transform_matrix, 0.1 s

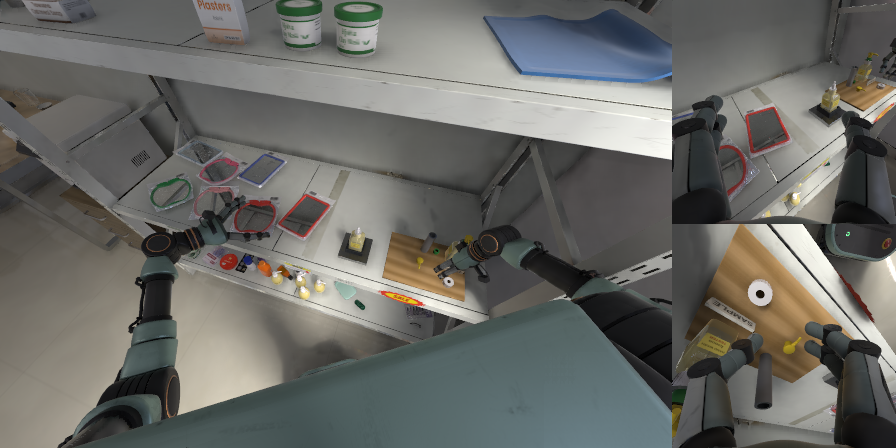R 351 -473 109, 15 12 -98, -21 98 8, 46, tips 0 -32 145, 12 31 147, -12 31 147. L 599 121 282, 42 -87 -25, -91 -40 -14, 126, tips 0 75 145, 12 -74 147, -12 -74 147. Base. Camera 124 -20 833, 57 -15 -81, -25 -97 0
right matrix: -0.967 -0.205 0.150 0.351 -0.189 0.975 0.116 -0.473 -0.170 0.084 -0.982 0.109; gripper: 0.046; thumb: 0.000 -0.032 0.145; index: 0.012 0.031 0.147; middle: -0.012 0.031 0.147
left matrix: -0.020 -0.908 0.418 0.599 -0.284 -0.396 -0.873 0.121 0.959 -0.136 -0.250 0.282; gripper: 0.126; thumb: 0.000 0.075 0.145; index: 0.012 -0.074 0.147; middle: -0.012 -0.074 0.147
base: 0.000 0.000 0.000

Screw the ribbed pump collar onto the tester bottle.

right matrix: -0.910 -0.413 0.042 0.334 -0.411 0.911 0.033 -0.497 -0.052 0.013 -0.999 0.089; middle: -0.012 0.031 0.146
left matrix: -0.021 -0.908 0.418 0.599 -0.283 -0.396 -0.873 0.121 0.959 -0.137 -0.249 0.282
base: 0.000 0.000 0.001
